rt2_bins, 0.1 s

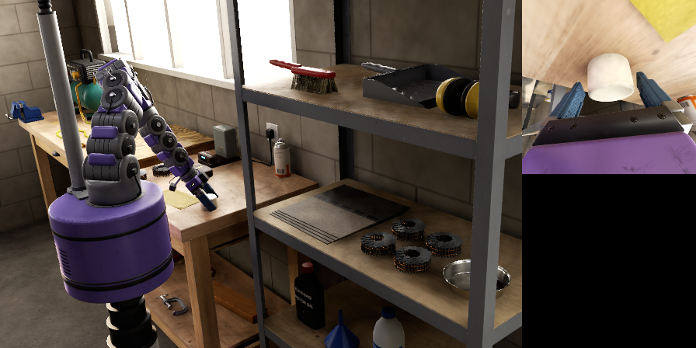R 434 139 26, 44 -32 -84, 58 81 0, 94. Base. Camera -503 -1616 836, 52 78 -34, 81 -57 -8

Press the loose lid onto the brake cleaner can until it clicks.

0 128 128 127 128 128 128 0 128 128 128
